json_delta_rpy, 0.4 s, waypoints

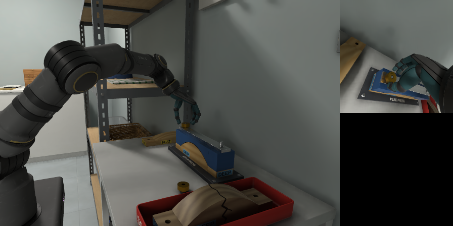R 583 104 932, 0 0 -100, 93 -38 0, 34, tips 9 16 104, 18 61 105, 3 64 105. Base. Camera 230 -571 1118, 39 90 -20, 92 -40 1

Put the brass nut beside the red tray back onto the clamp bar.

{"arm": {"position": {"x": -23.8, "y": -45.0, "z": 21.9}, "rotation": {"roll": 0.0, "pitch": 0.0, "yaw": 4.0}, "grip": 0.61, "thumb": {"thumb_x": 3.6, "thumb_y": -6.9, "thumb_z": 0.2}, "index": {"index_x": -0.1, "index_y": 9.2, "index_z": 0.0}, "middle": {"middle_x": 0.1, "middle_y": 6.9, "middle_z": 0.3}}, "base": {"forward": 0.1, "left": 0.1, "turn_left": 0.0}}
